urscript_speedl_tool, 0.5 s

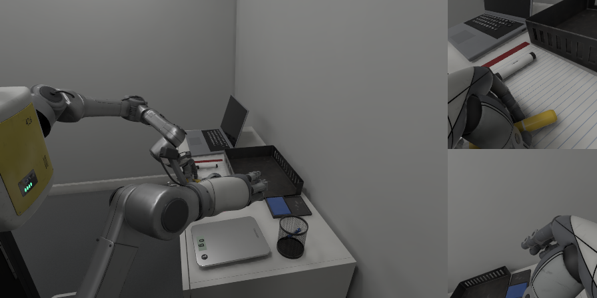R 18 327 516, 3 40 92, 100 -3 -2, 104, tips 9 -10 133, 25 112 135, 7 113 135, -11 113 131. L -118 622 953, 34 94 -10, -15 -5 -99, 4, tips 17 -36 123, 18 -66 123, 7 -47 80, -11 -44 71. Camera 1393, 0 44 90, 100 0 0

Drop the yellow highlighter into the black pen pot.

speedl(in_tool([0.000, 0.000, 0.000, 0.00, 0.00, 0.00]), a=5) # right
rq_move(0) # right
set_thumb([0.000, 0.000, 0.000]) # right
set_index([0.000, 0.000, 0.000]) # right
set_middle([0.000, 0.000, 0.000]) # right
set_ring([0.000, 0.000, 0.000]) # right
speedl(in_tool([0.016, 0.003, -0.045, -0.01, 0.02, 0.00]), a=5) # left
rq_move(254) # left
set_thumb([0.000, 0.002, 0.001]) # left
set_index([0.000, 0.001, 0.000]) # left
set_middle([0.000, 0.000, -0.010]) # left
set_ring([0.000, 0.000, -0.009]) # left
